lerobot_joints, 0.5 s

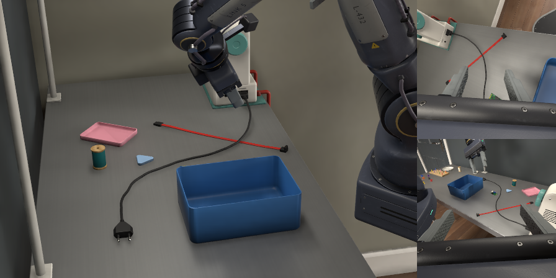R joints 37 28 15 100 45 81 48, 436 -189 248, 4 97 -25, 100 -3 4, 110. L joints 36 15 19 111 22 53 25, 419 220 191, 19 -63 -75, -80 35 -49, 60. Torso joints 509. Camera -363 1174 700, 59 -67 -45, -76 -65 -3
{"right_j1.pos": 37.4, "right_j2.pos": 28.4, "right_j3.pos": 15.4, "right_j4.pos": 99.6, "right_j5.pos": 44.8, "right_j6.pos": 80.8, "right_j7.pos": 47.9, "right_grip.pos": 100, "left_j1.pos": 36.5, "left_j2.pos": 14.6, "left_j3.pos": 18.9, "left_j4.pos": 111.2, "left_j5.pos": 22.3, "left_j6.pos": 52.8, "left_j7.pos": 24.7, "left_grip.pos": 54, "t1.pos": 508.9}

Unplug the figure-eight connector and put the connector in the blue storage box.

{"right_j1.pos": 37.4, "right_j2.pos": 28.5, "right_j3.pos": 15.4, "right_j4.pos": 99.6, "right_j5.pos": 44.8, "right_j6.pos": 80.7, "right_j7.pos": 47.8, "right_grip.pos": 100, "left_j1.pos": 20.5, "left_j2.pos": 21.7, "left_j3.pos": 21.0, "left_j4.pos": 109.5, "left_j5.pos": 3.0, "left_j6.pos": 40.1, "left_j7.pos": 24.4, "left_grip.pos": 43, "t1.pos": 508.9}
